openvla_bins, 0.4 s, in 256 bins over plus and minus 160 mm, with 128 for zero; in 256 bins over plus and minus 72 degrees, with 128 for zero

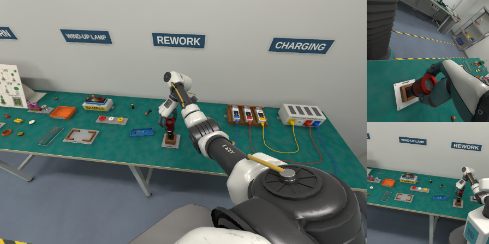R -74 7 793, 0 67 74, -77 48 -43, 43, tips 15 15 124, 25 74 125, 6 73 125, -10 43 56, -22 42 51. Base. Head -34 47. Camera 758, 0 -67 -74

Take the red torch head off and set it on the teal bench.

128 124 124 128 128 128 75 128 128 128 128 128 128 128 128 128 128 128 128 128 128 128 128 128 128 128 128
